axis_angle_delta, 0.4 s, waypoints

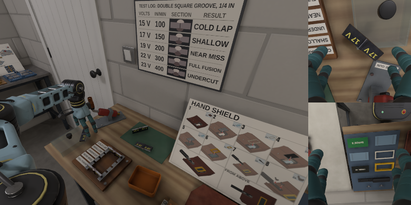R 275 -385 1116, 0 0 -100, 0 100 0, 112, tips 19 -66 131, 19 66 131, -19 66 131, -19 -66 131. L 324 675 903, 0 -1 -100, 4 100 -1, 102, tips 19 59 131, 19 -59 131, -19 -58 131, -19 59 131. Base. Head 40 33. Camera 120 58 1409, 64 54 -55, 64 -77 0

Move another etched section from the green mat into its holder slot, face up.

right rotation: 0.64 -0.77 -0.02 0.1
left position: 0.2 -0.8 -0.9; rotation: 0.01 -0.01 -1.00 34.0; gripper: 10.2; thumb: 0.0 0.0 0.0; index: 0.0 -0.1 0.0; middle: 0.0 0.0 0.0; ring: 0.0 0.1 0.0
